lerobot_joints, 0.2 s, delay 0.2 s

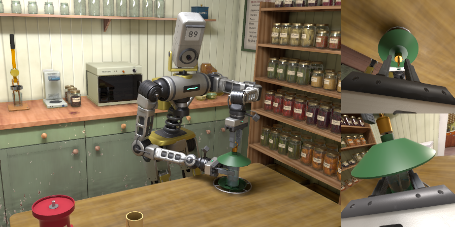R joints -13 4 -19 104 -34 1 -147, 468 -70 80, 94 34 1, 34 -94 0, 53. L joints 89 -2 -83 68 -94 95 75, 463 -71 205, 0 0 -100, 9 -100 0, 35. Torso joints 437. Base. Camera 1348 -1230 717, -73 64 -26, 66 75 2
{"right_j1.pos": -12.8, "right_j2.pos": 4.4, "right_j3.pos": -19.3, "right_j4.pos": 103.8, "right_j5.pos": -33.5, "right_j6.pos": 0.6, "right_j7.pos": -146.8, "right_grip.pos": 48, "left_j1.pos": 88.8, "left_j2.pos": -1.9, "left_j3.pos": -83.5, "left_j4.pos": 68.4, "left_j5.pos": -93.6, "left_j6.pos": 95.5, "left_j7.pos": 75.2, "left_grip.pos": 31, "t1.pos": 436.6, "forward.pos": 0.0, "left.pos": 0.0, "turn_left.pos": 0.0}

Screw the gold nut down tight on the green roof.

{"right_j1.pos": -13.0, "right_j2.pos": 3.9, "right_j3.pos": -18.7, "right_j4.pos": 102.5, "right_j5.pos": -33.7, "right_j6.pos": 1.4, "right_j7.pos": -146.9, "right_grip.pos": 42, "left_j1.pos": 88.8, "left_j2.pos": 2.9, "left_j3.pos": -83.0, "left_j4.pos": 76.9, "left_j5.pos": -92.7, "left_j6.pos": 96.4, "left_j7.pos": 73.5, "left_grip.pos": 31, "t1.pos": 436.1, "forward.pos": 0.1, "left.pos": 0.0, "turn_left.pos": 0.0}
